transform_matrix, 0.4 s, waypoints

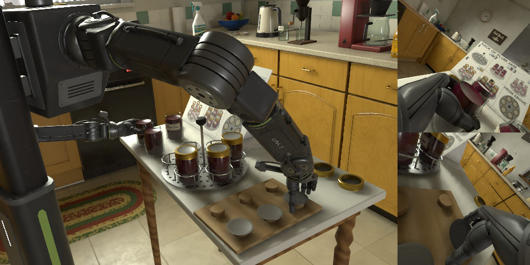R 342 -526 22, 0 0 -100, 97 25 0, 75, tips 12 -5 105, 17 81 107, 4 84 105, -10 84 102, -23 83 89. L 402 104 57, 40 -90 -17, -91 -41 0, 62, tips 13 -2 105, 17 -81 107, 3 -72 105, -11 -74 102, -23 -75 91. Base. Camera -354 -848 532, 68 62 -39, 65 -75 -7
right matrix: -0.247 0.969 0.003 0.342 0.969 0.247 -0.005 -0.526 -0.006 0.002 -1.000 0.022; gripper: 0.075; thumb: 0.012 -0.005 0.105; index: 0.017 0.081 0.107; middle: 0.004 0.084 0.105; ring: -0.010 0.084 0.102; little: -0.023 0.083 0.089
left matrix: 0.071 -0.913 0.403 0.402 -0.156 -0.409 -0.899 0.104 0.985 0.000 -0.172 0.057; gripper: 0.062; thumb: 0.013 -0.002 0.105; index: 0.017 -0.081 0.107; middle: 0.003 -0.072 0.105; ring: -0.011 -0.074 0.102; little: -0.023 -0.075 0.091
base: 0.000 0.000 0.000

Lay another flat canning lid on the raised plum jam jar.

right matrix: -0.247 0.969 0.002 0.343 0.969 0.247 -0.005 -0.526 -0.006 0.001 -1.000 0.022; gripper: 0.078; thumb: 0.012 -0.006 0.105; index: 0.017 0.085 0.104; middle: 0.003 0.084 0.105; little: -0.023 0.083 0.088
left matrix: 0.074 -0.913 0.402 0.402 -0.157 -0.409 -0.899 0.104 0.985 0.003 -0.174 0.057; gripper: 0.047; thumb: 0.015 -0.045 0.099; index: 0.017 -0.060 0.108; middle: 0.003 -0.059 0.102; ring: -0.010 -0.070 0.102; little: -0.023 -0.074 0.092
